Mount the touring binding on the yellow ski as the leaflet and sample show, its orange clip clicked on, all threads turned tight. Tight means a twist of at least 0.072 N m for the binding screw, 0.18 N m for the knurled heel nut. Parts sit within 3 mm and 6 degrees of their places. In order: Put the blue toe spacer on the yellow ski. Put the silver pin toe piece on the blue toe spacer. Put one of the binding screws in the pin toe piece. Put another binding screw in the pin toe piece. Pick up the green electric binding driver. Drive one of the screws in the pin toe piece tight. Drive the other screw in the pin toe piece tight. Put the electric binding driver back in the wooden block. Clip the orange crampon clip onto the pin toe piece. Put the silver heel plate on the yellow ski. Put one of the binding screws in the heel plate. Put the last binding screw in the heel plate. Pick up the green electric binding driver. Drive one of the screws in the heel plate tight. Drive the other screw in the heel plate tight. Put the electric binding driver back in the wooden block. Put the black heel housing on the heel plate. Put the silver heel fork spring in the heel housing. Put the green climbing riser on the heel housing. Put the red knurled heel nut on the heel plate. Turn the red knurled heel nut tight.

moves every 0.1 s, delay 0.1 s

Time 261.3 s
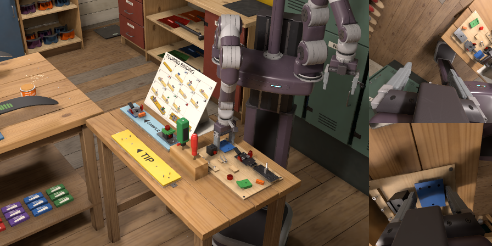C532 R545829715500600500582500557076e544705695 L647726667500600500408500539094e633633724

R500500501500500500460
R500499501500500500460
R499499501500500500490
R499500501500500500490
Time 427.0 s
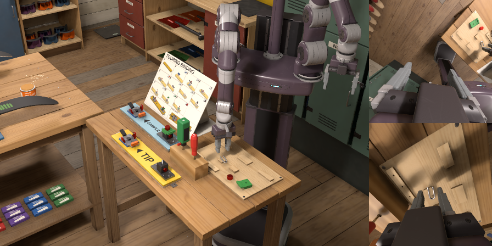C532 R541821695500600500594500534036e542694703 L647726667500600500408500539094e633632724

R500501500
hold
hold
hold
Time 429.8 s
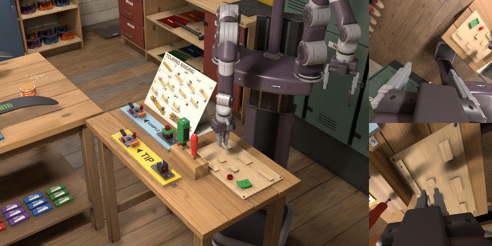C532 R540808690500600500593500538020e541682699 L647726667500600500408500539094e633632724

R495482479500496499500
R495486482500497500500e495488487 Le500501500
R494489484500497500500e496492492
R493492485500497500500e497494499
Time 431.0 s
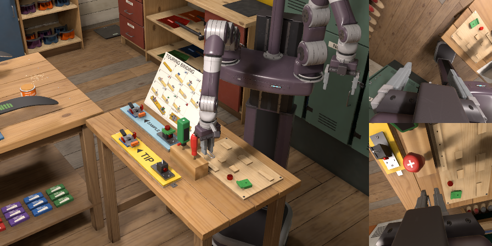C532 R519795657501600500586499551020e529677691 L647726666500600500408500539094e633633724

R448503493499498501500
R448504504499498501500
R449504515500497501500
R451504523500497501500
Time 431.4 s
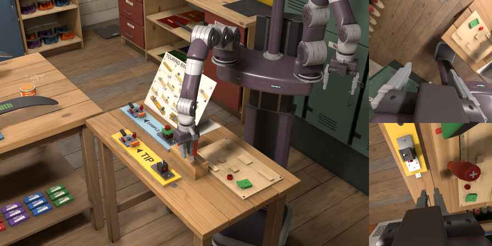C532 R498796655501600500584500554020e517683693 L647726666500600500408500539094e633633724

R454505529500497501500
R458508532500498501500
R462514533500498501500
R467521531500498500500
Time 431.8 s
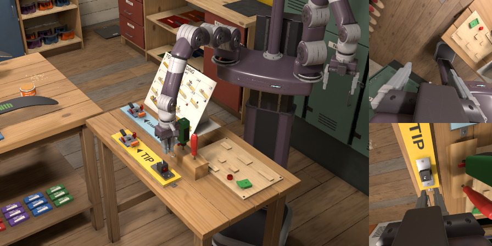C532 R479799666500600500582500557020e504685699 L646726667500600500408500539094e633633724

R477526523500498500500
R487525514
R495517507
R500508503
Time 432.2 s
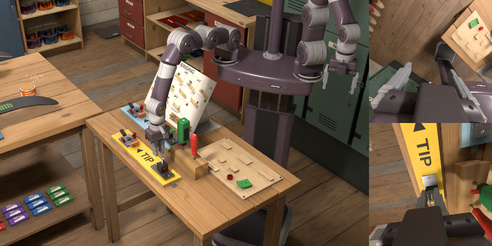C532 R470810675501600500581499559020e495692702 L646726667500600500408500539094e633633724

R502502501
hold
hold
hold
hold
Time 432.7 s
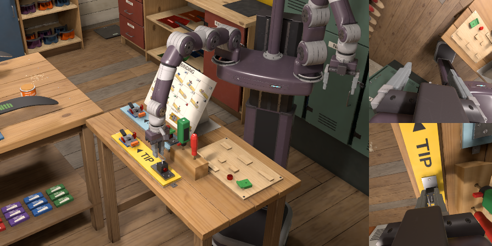C532 R470811675500600500581500559020e495694702 L646726667500600500408500539094e633633724

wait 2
R500500502
R498501503500499500500
R497502504
R497502503
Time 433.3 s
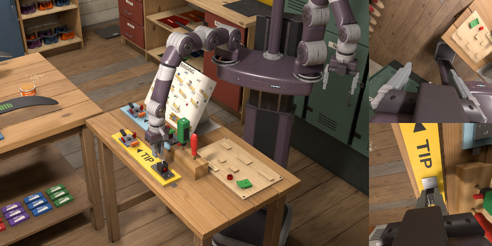C532 R470812675500600500580500559020e494695703 L646726666500600500408500539094e633633724

R499503502
R500504501
R501504501
R501504501
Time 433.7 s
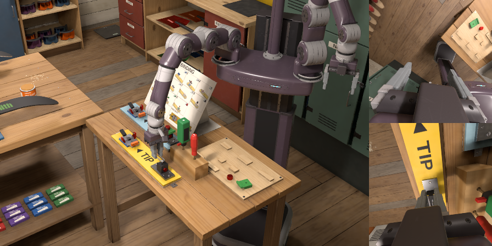C532 R469813676500600500580500559020e494696703 L646726666500600500408500539094e633633724

R501504501
R500504501
R500504501
R500504500
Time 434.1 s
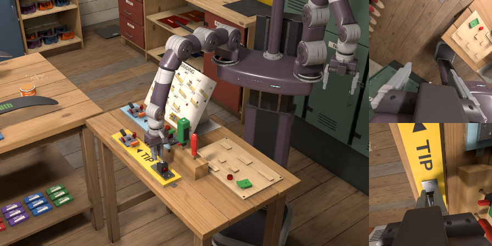C532 R469816676500600500580500559020e493698703 L646726666500600500408500539094e633633724

R501504500
R501503501
R501504501
hold
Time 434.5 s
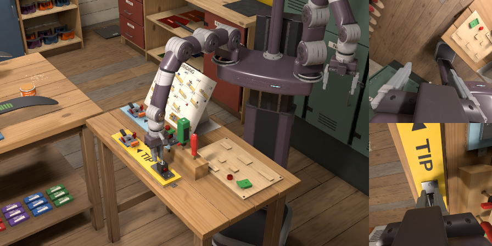C532 R469818676500600500580500559020e493700702 L646726666500600500408500539094e633633724

hold
R500499501
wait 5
R501499500
R502499499500500500512
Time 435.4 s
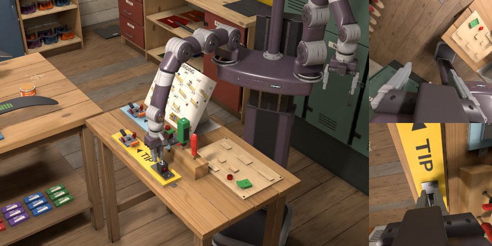C532 R469818676500600500580500559020e493700702 L646726667500600500408500539094e633633724

hold
hold
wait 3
R500499501500500500468
hold
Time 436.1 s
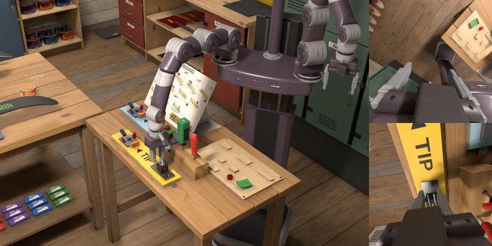C532 R469818675500600500580500559032e493701702 L646726666500600500408500539094e633633724

hold
hold
R501499500
R502499499
R502499499
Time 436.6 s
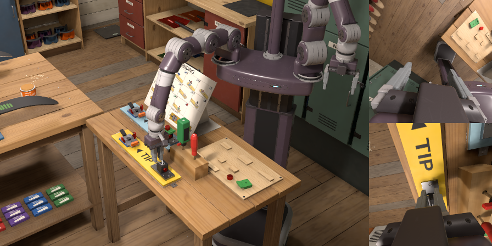C532 R469818675500600500580500559020e493701702 L646726666500600500408500539094e633633724

hold
R501499501500500500512
hold
hold
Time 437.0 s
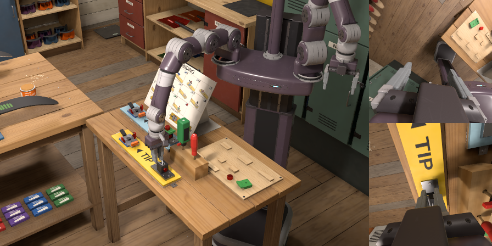C532 R470818675500600500580500560025e494701702 L646726666500600500408500539094e633633724

hold
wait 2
R501486500
R502475499500499500500
R508475491500493500500
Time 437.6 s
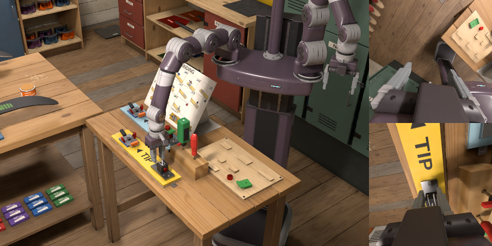C532 R470816675500600500580500560032e494699702 L646726666500600500408500539094e633633724

R516483481500486500500
R524486470500479500500
R531486463500474500527
R537487462500472500500
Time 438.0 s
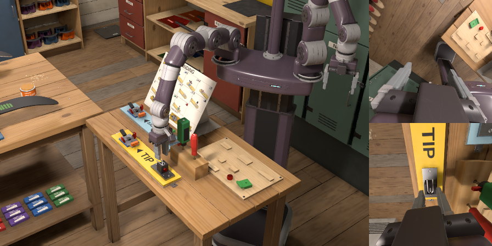C532 R475808667500600500568500573032e499693699 L646726667500600500408500539094e633633724

R541489464500472500500
R544493468500474500500
R547497473499476500500
R551503480499478499500
